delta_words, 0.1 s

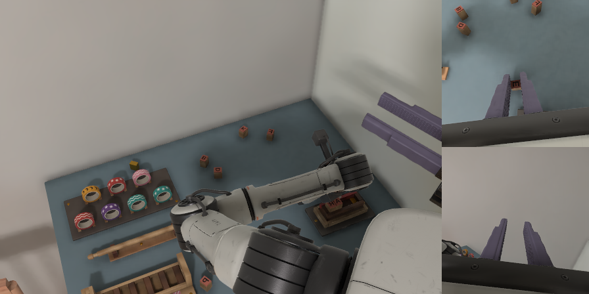R 208 480 504, -77 -14 63, 64 -23 73, 32. L 137 908 705, -32 81 49, 84 0 55, 19. Camera 938, -3 73 68, 100 4 0

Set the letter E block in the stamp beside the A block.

R right 0 open 1 L right 1 up 21 near 1 tipnear 1 cw 1 close 11
